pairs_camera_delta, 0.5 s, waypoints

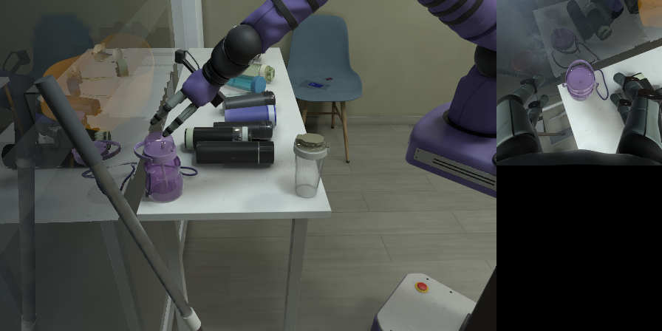R -174 -119 913, -66 48 58, 32 -52 79, 105, tips 19 -60 146, 18 60 146, -18 60 147, -18 -60 147. Camera 651, 0 -83 -56

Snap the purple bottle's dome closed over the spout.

position x=+32 y=-12 z=-20 rotation rx=+0.6 ry=-0.3 rz=+1.1 grip=+1 thumb thumb_x=+0 thumb_y=+0 thumb_z=+0 index index_x=+0 index_y=+0 index_z=+0 middle middle_x=+0 middle_y=+0 middle_z=+0 ring ring_x=+0 ring_y=-1 ring_z=+0
